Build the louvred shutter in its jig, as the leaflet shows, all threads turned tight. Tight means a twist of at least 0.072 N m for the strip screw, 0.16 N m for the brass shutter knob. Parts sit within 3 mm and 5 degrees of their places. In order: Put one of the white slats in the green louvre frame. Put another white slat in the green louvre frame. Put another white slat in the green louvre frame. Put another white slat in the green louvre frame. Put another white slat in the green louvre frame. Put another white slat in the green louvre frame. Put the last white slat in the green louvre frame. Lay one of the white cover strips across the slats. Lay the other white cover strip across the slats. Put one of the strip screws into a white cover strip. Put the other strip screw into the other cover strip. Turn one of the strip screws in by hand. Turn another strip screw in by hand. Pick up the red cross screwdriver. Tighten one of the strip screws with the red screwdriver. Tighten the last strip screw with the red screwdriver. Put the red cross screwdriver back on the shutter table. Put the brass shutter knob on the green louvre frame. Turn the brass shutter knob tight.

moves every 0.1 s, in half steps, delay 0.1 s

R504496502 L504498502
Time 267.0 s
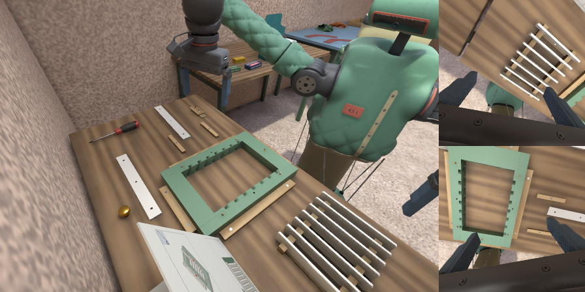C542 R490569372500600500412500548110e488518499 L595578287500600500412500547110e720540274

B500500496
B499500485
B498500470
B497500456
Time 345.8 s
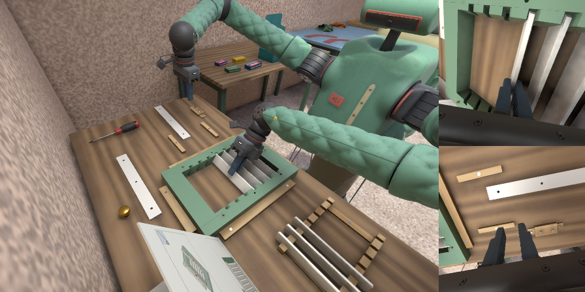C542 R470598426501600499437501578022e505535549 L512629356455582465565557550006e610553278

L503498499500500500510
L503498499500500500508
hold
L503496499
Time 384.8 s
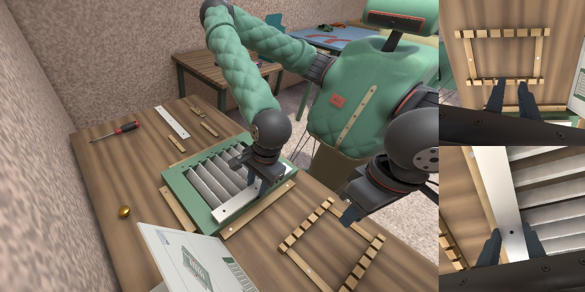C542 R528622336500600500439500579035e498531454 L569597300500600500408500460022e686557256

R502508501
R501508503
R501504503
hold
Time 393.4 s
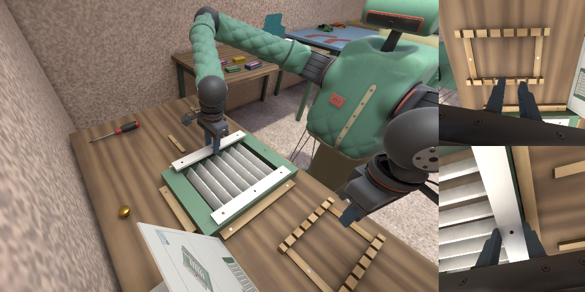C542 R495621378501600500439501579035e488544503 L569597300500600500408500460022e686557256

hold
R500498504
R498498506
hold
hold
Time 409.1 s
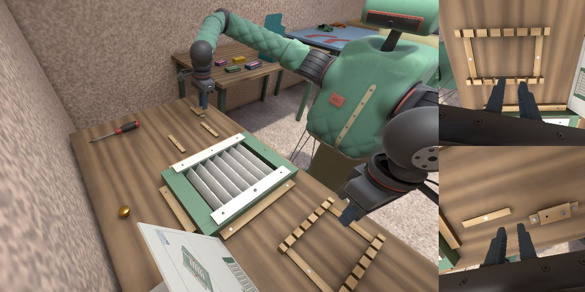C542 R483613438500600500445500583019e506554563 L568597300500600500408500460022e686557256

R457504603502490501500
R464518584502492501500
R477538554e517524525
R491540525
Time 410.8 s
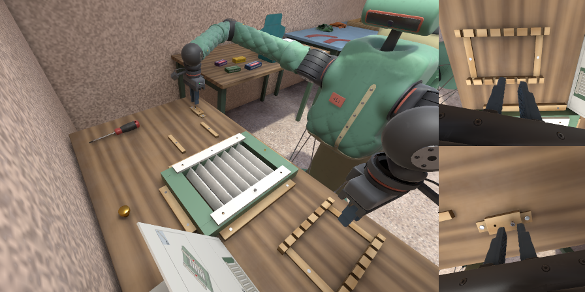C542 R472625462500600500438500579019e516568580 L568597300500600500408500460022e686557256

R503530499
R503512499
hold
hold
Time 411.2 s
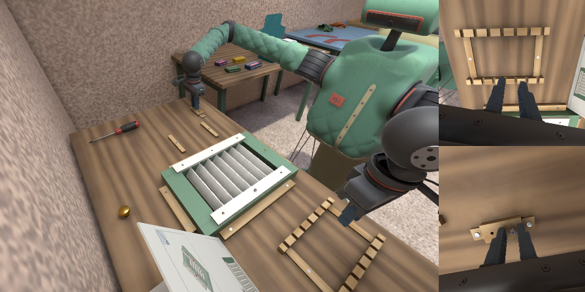C542 R472629462500600500438500579019e516569580 L568597300500600500408500460022e686557256

R503498499500500500481
hold
hold
R502496501
hold
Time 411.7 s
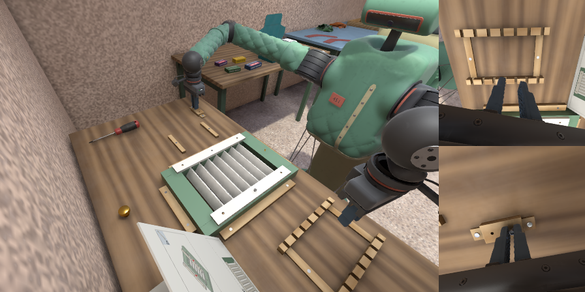C542 R472630462500600500438500579008e516569580 L568597300500600500408500460022e686557256

hold
hold
hold
R503484499 L472506529500496500500
R503468499 L440514556500494500500e410480506
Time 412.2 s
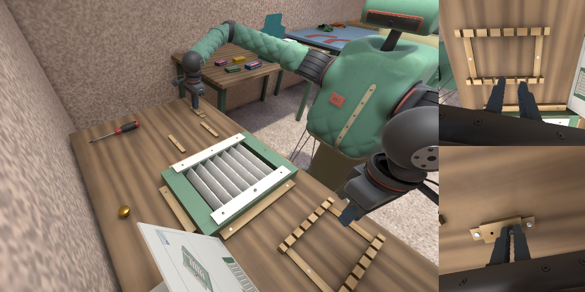C542 R472629462500600500438500579008e516569580 L568597300500600500408500460022e686557256

R501436498e495478490 L420518572500492500500e388474511
R500414496500498500500e494468487 L422516569500490500500
R509412475500494500500 L427516569500490500500
R519432448500490500500 L427516569500492500500
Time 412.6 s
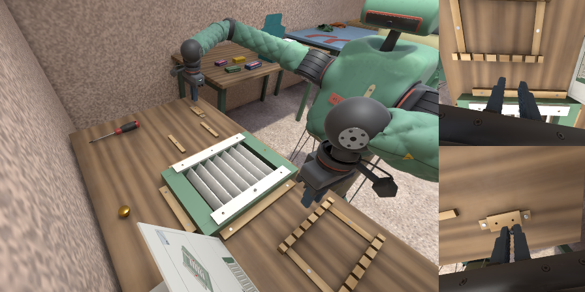C542 R472616461500600500437500578008e516566580 L552601315501600500411501454022e667552258

R526462419500486500500 L423516567501492503500
R528484401500484500500e449448417 L422518569501490503500e391492529
R533496395500482500500e448450407 L430520564499490502500e399492530
R534496393499480502500e449454402 L439524558500492500500e411498530
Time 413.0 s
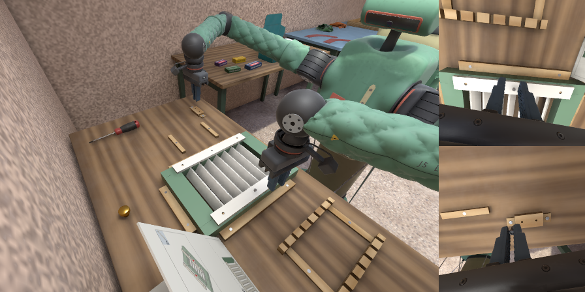C542 R477610441500600501429500570008e507554564 L534606331501600500415500448022e641549264

R535496391500480500500e450462396 L461540539502492501500
R533496390498480499500e454464394 L484548518501492503500
R534494389498480499500e458468389 L498534503
R535494387499480502500e460472386
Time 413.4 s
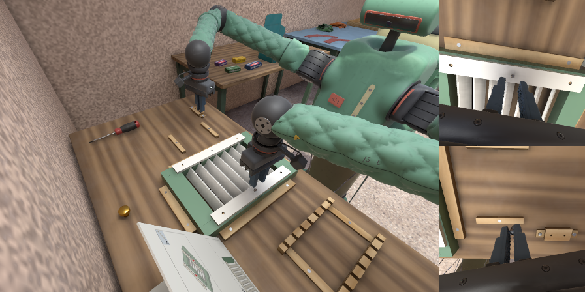C542 R484610419501600501419500559008e498545544 L528615336500600500417500444022e633551266

R533496390499480502500e464476386 L503498499500498500500
R532498392497480501500e470480385
R532498392498480499500e472486384 L502498501500500500500
R532498392500480500500e476488379
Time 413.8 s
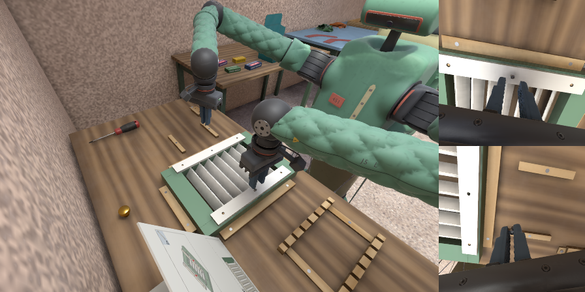C542 R489610399500600500412500548008e494541527 L528615336500600500418500443022e633551266

R530502403500482500500e481494390
R527510418499484502500e485502405
R517524449e486516436
R509536479e487524465
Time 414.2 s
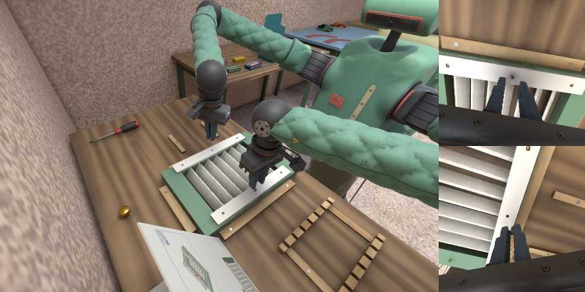C542 R495612380500600501407500537008e490538506 L528615336500600500418500443022e633551266

R502530497498498499500e490522482
hold
hold
L503496499
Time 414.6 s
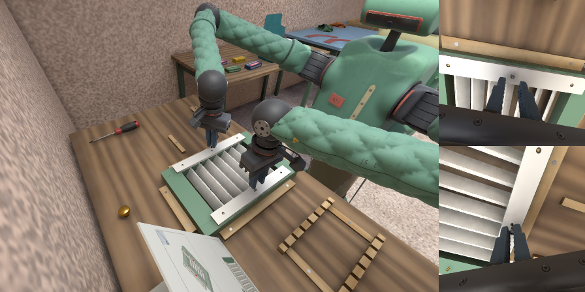C542 R495617378500600500407500536008e489541503 L528615336500600500418500443022e633551266

hold
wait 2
R501498503 L503498499
hold
hold
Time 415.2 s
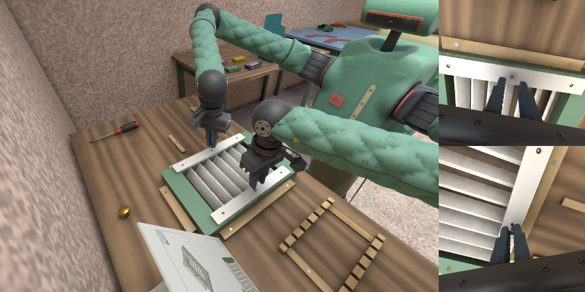C542 R495617378500600500407500536008e489541503 L528615336500600500418500443022e633551266

hold
R504502500 L500516500
R504506500 L500534500
R503510502 L503538499
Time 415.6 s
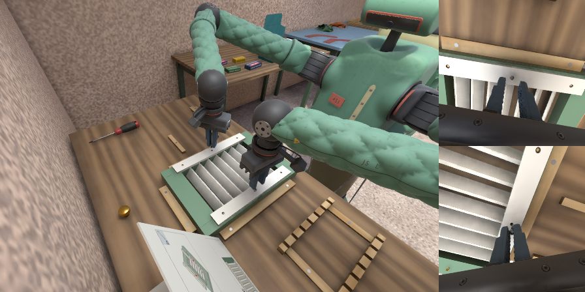C542 R495617378500600500407500536008e489541503 L528617335500600500418500443022e633553266

R503510502 L503524499500500500478
R505510503 L502512501
R503510502
R502506501
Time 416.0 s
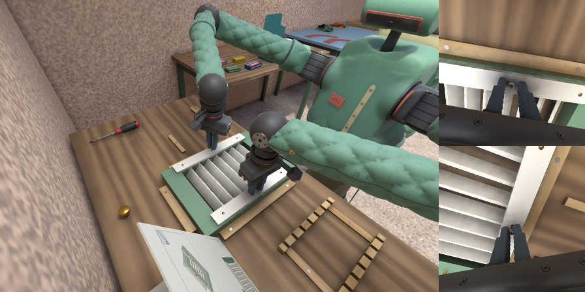C542 R495620379500600500407500536008e489542503 L528622335500600500418500443008e632555266

hold
hold
hold
hold
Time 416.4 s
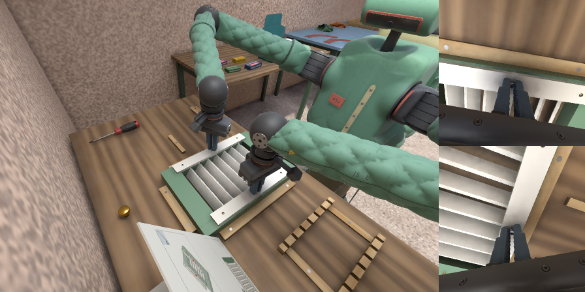C542 R495621379500600500407500536008e488543503 L528622335500600500418500443008e632555266

hold
R502504501
R499508502500508500500 L502496501500508500500
R499506502500546500500e500498486 L502496501500544500500
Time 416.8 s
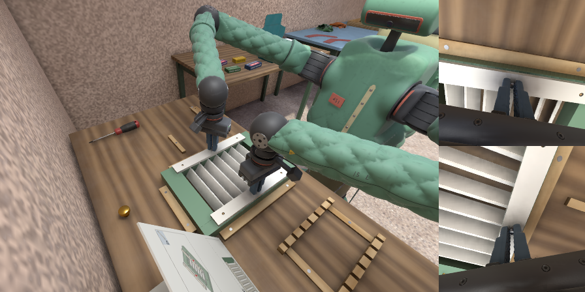C542 R495622379500600500407500537008e488543503 L528622335500600500417500444008e632555266

R502500501500586500500 L502496501500582500500
R502500501502608501500e505482482 L502496501502604501500e491522499
R502500501500612500500 L502496501502608501500
R503500502500614500500e506478483 L502496501500610500500e491522499
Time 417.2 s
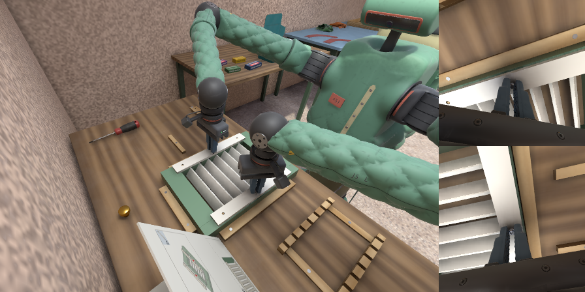C542 R495623378500600500453500588008e490539502 L528622335500600500400500508008e632559265

R502496501500618500500 L502496501500614500500
R502496501500620500500e508474481 L502496501500614500500e491522499
R502496501500620500500 L502496501500616500500
R503496502500620500500e511472479 L503496499500616500500e491518499
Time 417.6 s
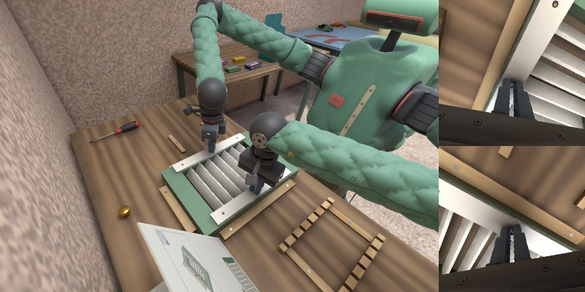C542 R495623378500600500526500597008e492534501 L528623335500600500431500572008e632561264

R502498501500618500500 L503496499500614500500
R502496501500618500500e512470477 L503496499500614500500e493518500
R502496501500620500500 L503496499500616500500
R502496501500620500500e515466474 L503496499500614500500e490518501
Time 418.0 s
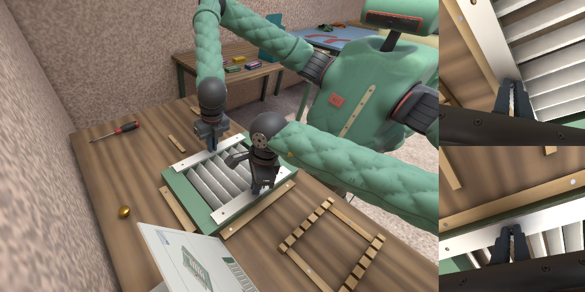C542 R495622379501600500594499534008e496524498 L528623335500600500516500599008e632565264

R502498501500620500500 L503496499500616500500
R502496501502618501500e520464470 L503496499500614500500e490518501
R502498501502620501500 L503496499500616500500
R502496501500620500500e524458463 L503496499500616500500e492516502
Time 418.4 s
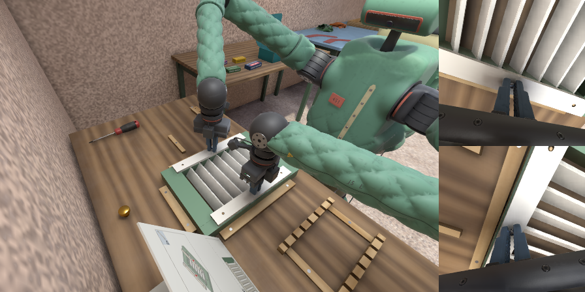C542 R495623379501600500587499451008e501515495 L528623335500600500584500554008e631568264

R502496501500616500500 L503496499500614500500
R502496501502618501500 L503496499499614502500e492516502
R502498501502620501500e532458454 L503496499499614502500
R502496501500620500500 L503496499500616500500
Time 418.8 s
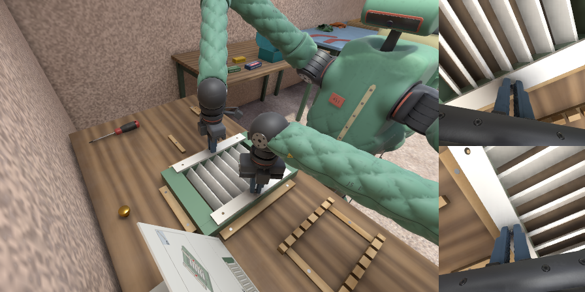C542 R495623378500600500521500402008e508504489 L528623335500600500597500477008e631570263

R502496501500620500500e539454447 L503496499500616500500e492516502
R501496503500620500500 L502496501499616502500
R501496503502616501500e526474457 L503496499499614502500e492512502
R501496503502616501500e504500476 L503496499500612500500
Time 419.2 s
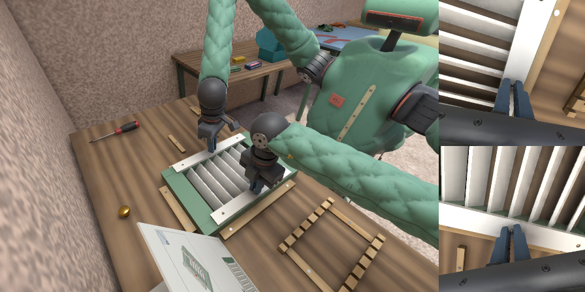C542 R495622378500600500440500420008e517494481 L528623335500600500548500412008e631573263

R501498503500590500510e490512486 L500496500500586500510
R502498501500544500507 L500496500498544499507
R502498501500512500500
hold
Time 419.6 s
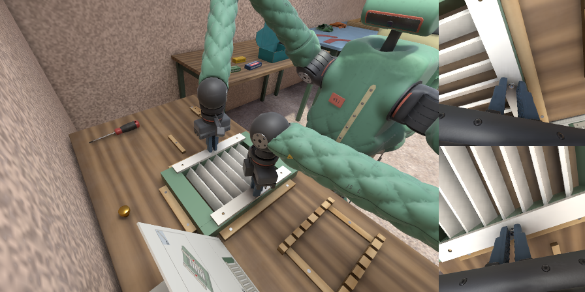C542 R495623378500600500413500451015e517493480 L528622335500600500510500401016e631573263

R502496501500474500500 L501498503500474500500
R502496501500428500500 L501496503500430500500
R501498503500394500500 L501496503500396500500e497500501
R500500504498380499500 L501498503499384502500
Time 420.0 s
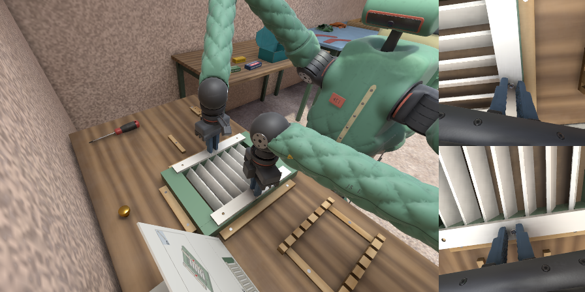C542 R495622378500600500433500426015e515496483 L528622335500600500541500409015e631573263

R501498503498380499500 L501498503499386502500e496494502
R501498503500380500500 L501496503500386500500
R502496501500384500500e460562517 L502494501500386500500e492490505
R502498501500384500500 L503498502500386500500
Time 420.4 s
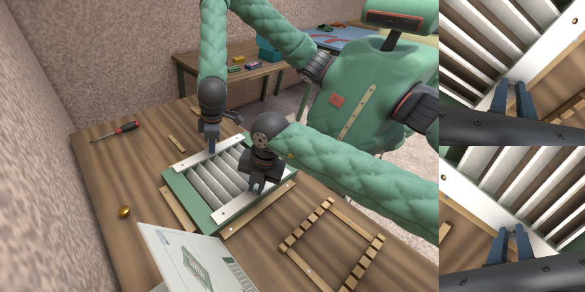C542 R495623378500600500512500401015e504509491 L528622335500600500595500467015e631571263

R502498501498380499500e465558513 L503498502500384500500e493492503
R502496501498382499500 L502496501500386500500
R502496501500380500500 L502496501500384500500e492492505
R502500501499382502500e473552504 L502498501500386500500
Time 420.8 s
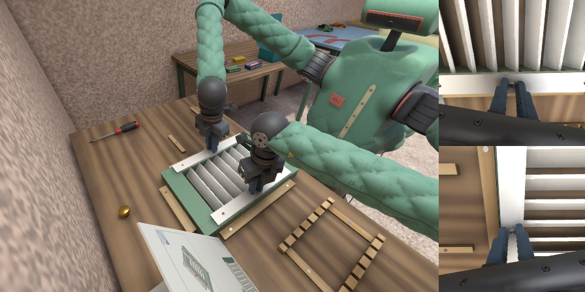C542 R495622379501600500588500453015e497522497 L528622335500600500582500557015e632568264

R503498499497380501500 L502496501500386500500
R503496502500382500500e477546502 L502496501500386500500e492494505
R501498503500382500500 L502498501500386500500
R502498501500380500500e481542497 L502496501500384500500e492490505
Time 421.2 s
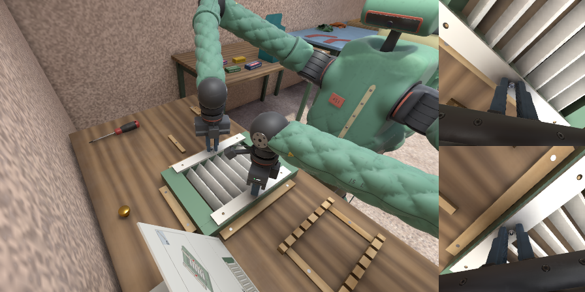C542 R495622379500600500593500536015e493530500 L528622335500600500514500599015e632565264

R502498501500380500500 L502498501500384500500
R503496499500380500500e484538495 L502496501500382500500e492490505
R502498501500382500500 L502498501500384500500
R502498501500380500500e486536496 L502496501500386500500e495490504
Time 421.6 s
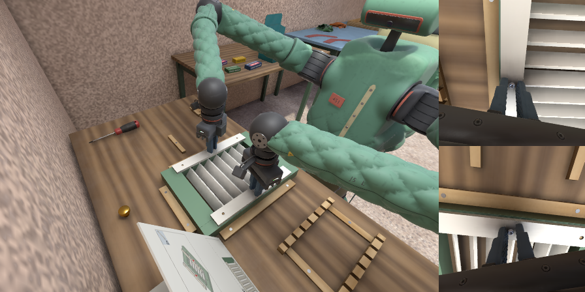C542 R495622379500600500544500590015e491535501 L528623335501600500445501583015e632563264

R502498501500384500500 L502498501500390500500
R502498501500386500500e487532494 L502496501500390500500e495490504
R502498501500384500500 L502496501499388502500
R502496501500388500500e490530493 L502496501499390502500e495488504
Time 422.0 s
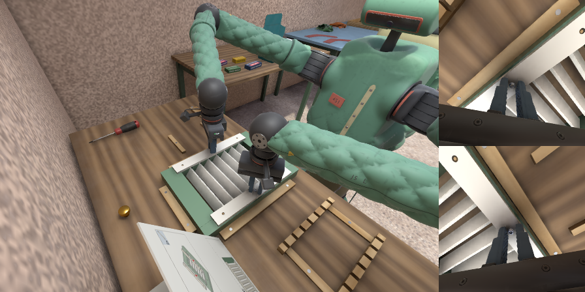C542 R495623379500600500463500593015e489541502 L528622335501600500402501518015e632560265

R503498499500388500500 L502498501500392500500
R503496499500392500485e491528492 L502498501500396500485
R502498501500430500500 L502496501500434500500
L502496501500476500500
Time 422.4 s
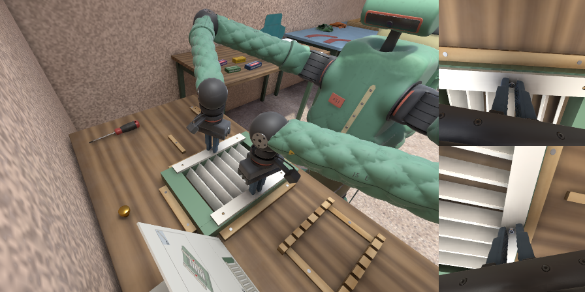C542 R495623379500600500409500541014e487546503 L528622335500600500415500447008e632556265

hold
R502496501500508500500 L502496501500508500500
R502496501500546500500 L502496501500544500500e493510500
R502496501500586500500e503486485 L502496501500584500500
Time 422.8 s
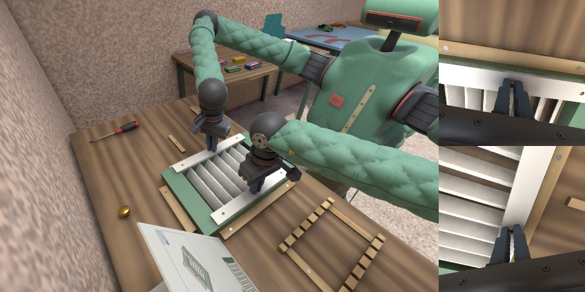C542 R495623379500600500409500541008e487547503 L528622335500600500415500448008e632556265

R502496501500608500500 L502496501500604500500
R502496501502616501500e505480484 L502496501502610501500e492524497
R502496501502616501500 L503496499500610500500
R501496503500618500500e507476485 L503496499500612500500
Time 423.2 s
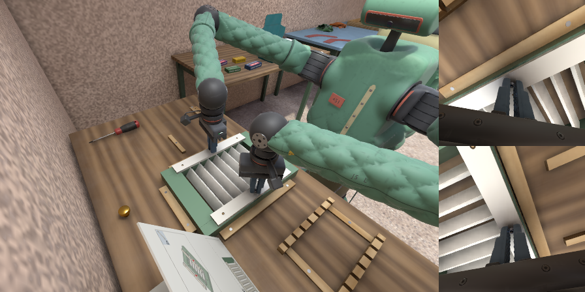C542 R495623378500600500462500593008e488543502 L528623335500600501402500518008e632559265

R501496503500616500500 L503496499500612500500
R500496504502618501500 L502496501500614500500e491520499
R501496503502618501500 L503496499500612500500
R501496503502622501500e509474482 L503496499500614500500e490518501
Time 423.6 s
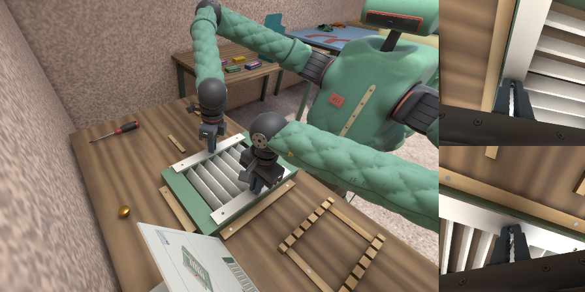C542 R495623378501600500552500586008e491536501 L528623335500600500454500589008e632563264

R501496503502622501500 L503496499500616500500
R501496506502622501500e513468480 L503496499500616500500e490518501
R501496506500618500500 L503496499500614500500
R502496504502622501500e515466477 L503496499499616502500e492518497
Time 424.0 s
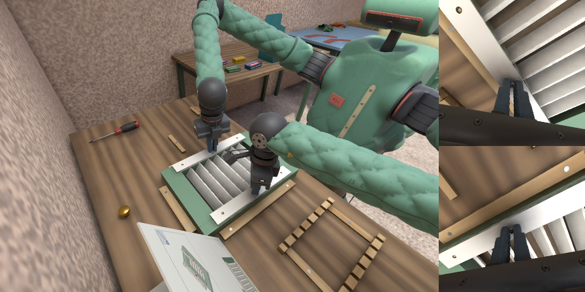C542 R495623378501600499596500527008e493530500 L528623335500600501523499597008e632565264

R502496504503622499500 L503496499499616502500
R502496504503622499500e517462470 L503496499497616501500e492516502
R504496505500622500500 L503496499498616499500
R504496505500622500500e521460468 L503496499500616500500e492516502
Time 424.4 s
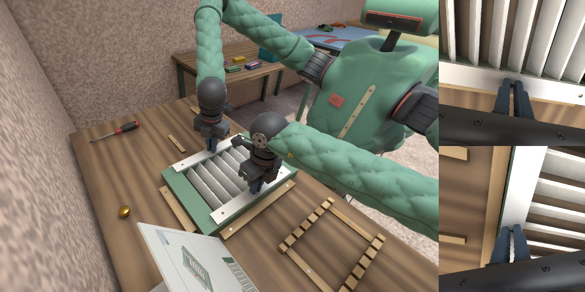C542 R495623378500600499576499435008e498520497 L528623335500600500592500538008e631568264

R505496503501618498500 L503496499500614500500
R505496503501618498500e523460460 L503496499500614500500e492516502
R505496503503618499500 L503496499500614500500
R505496503501622498500 L502496501499616502500e492516502
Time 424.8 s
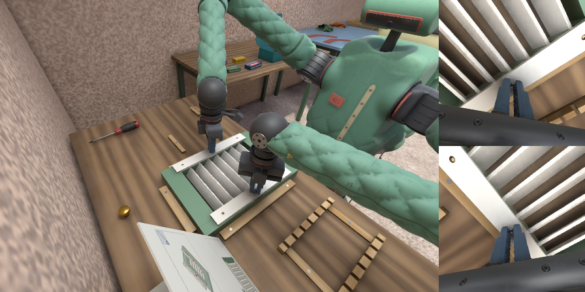C542 R495623378500600499503499400008e504509492 L528623335500600500591500459008e631571263

R506496502501622498500e533456452 L502496501499616502500
R506496502501620498500 L502496501500614500500
R504496500501620498500 L503496499500616500500e492516502
R504496500501596498510 L503496499500592500510
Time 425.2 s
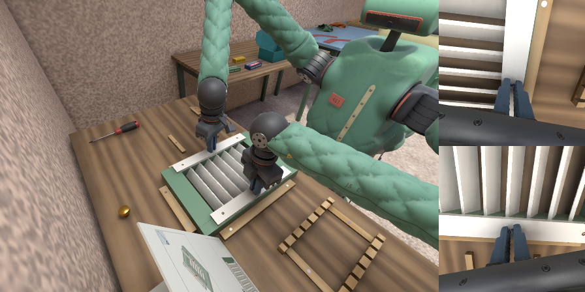C542 R495623379500600499433499426008e511501487 L528623335500600500541500409008e631573263

R504494500500548500507 L503496499500546500507
L502496501
R501498503500502500500
hold
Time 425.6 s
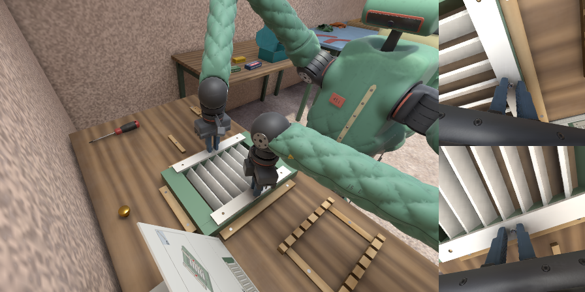C542 R495622378500600500413500450015e516495482 L528622335500600500511500401015e631573263

hold
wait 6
L501496503
hold
hold
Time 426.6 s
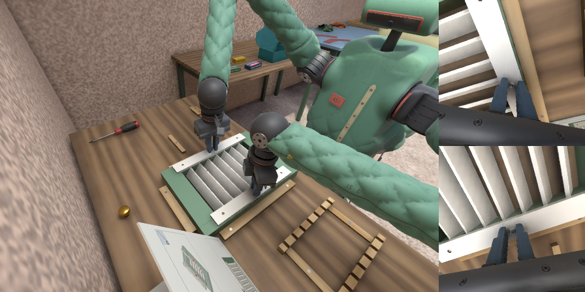C542 R495623378500600500413500451015e516495482 L528622335500600500511500401015e631574263

hold
R502496501500452500500 L501498503500454500500
R502496501500404500500 L501498503500408500500e493500503
R501498503500382500500 L501498503500386500500
R501498503500382500500e450566525 L501496503500384500500e496490502
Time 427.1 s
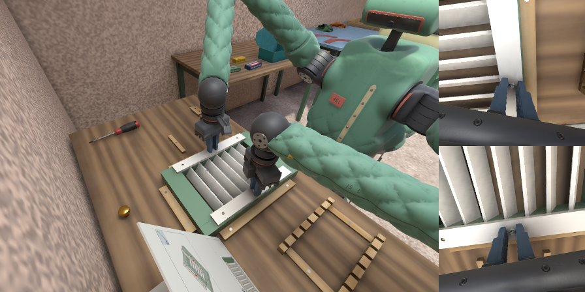C542 R495622378500600500442500419015e509503488 L528623335500600500550500413015e631573263

R501498503500382500500 L502496501500386500500
R502496501498382499500e458562518 L502494501500386500500
R502498501498378499500 L502498501500384500500
R502498501500380500500 L502498501498384499500e493494503
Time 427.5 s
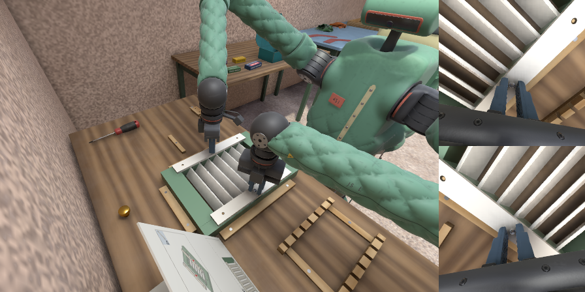C542 R495622379500600500512500401015e503511492 L528622335500600500595500468015e631571263

R502500501499382502500 L502498501498386499500
R502498501500380500500e471554508 L502496501500382500500e492490505
R502498501500382500500 L502496501500386500500
R502496501500382500500e477548502 L502496501500386500500e493492500
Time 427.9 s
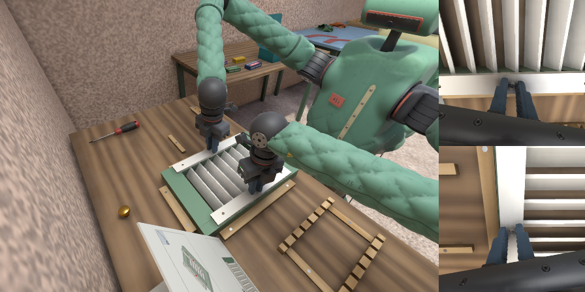C542 R495623379500600500588500453015e496524498 L528623335500600500582500557015e631567264

R503498502500380500500 L502496501500386500500
R502498501498382499500e478544500 L502496501500384500500e493492503
R502498501498380499500 L502498501500384500500
R502496501500380500500e482540498 L502496501500386500500e492490505
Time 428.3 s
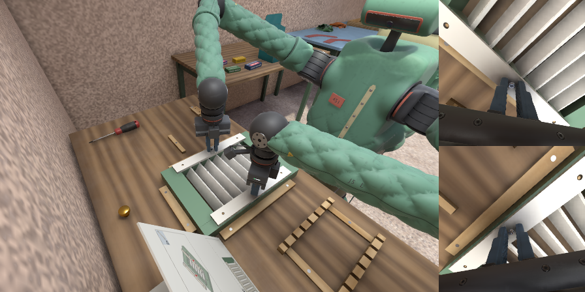C542 R495623378501600500593499537015e492531500 L528622335500600500513500599015e632565264

R503498502500382500500 L502498501500388500500
R502496501500380500500e484538495 L502496501500384500500e494490506
R502498501500382500500 L502498501500384500500
R502496501500382500500e487534494 L502496501500386500500e494490506
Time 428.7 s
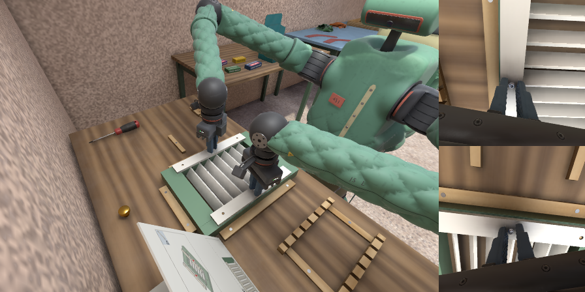C542 R495623379501600500544500590015e490537502 L528623335501600500446500584015e632563264

R502498501500386500500 L503498502500390500500
R500496500500386500500e489532495 L502496501500388500500e492490505
R502498501500388500500 L502496501500390500500
R503498499500388500500e490528493 L502496501500392500500e492488505
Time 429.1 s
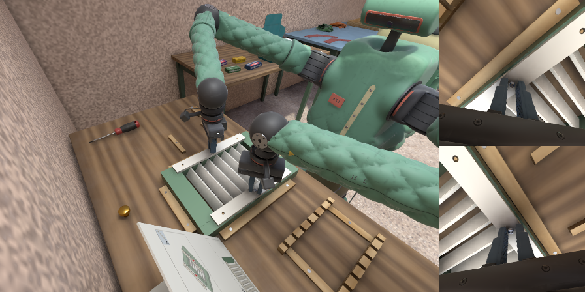C542 R495622379500600500454500589015e488544503 L528622335500600500400500509015e632558265

R503498499500384500500 L502500501500390500500
R503496499500412500485e493522493 L502496501500416500485
R502498501500452500500 L502496501500454500500
hold
